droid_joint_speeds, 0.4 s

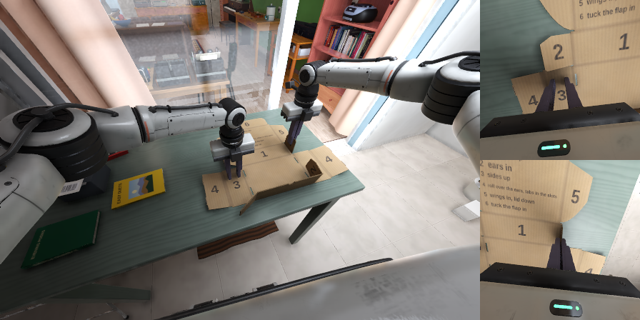R joints 98 36 -116 60 107 -75 15, 589 -328 854, 0 0 -100, 10 -100 0, 2. L joints 89 -6 -106 60 98 -75 71, 496 -67 815, 0 0 -100, 10 -100 0, 24. Torso joints 329. Base. Head -12 49. Camera 145 -16 1296, 65 -14 -75, -21 -98 0

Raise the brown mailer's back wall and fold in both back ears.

[0.00, 0.00, 0.00, 0.01, -0.01, 0.01, 0.01, 1.00, 0.10, 0.07, 0.06, 0.13, 0.02, -0.07, 0.02, 0.69, 0.000, 0.000, 0.000, 0.000, 0.00, 0.00]
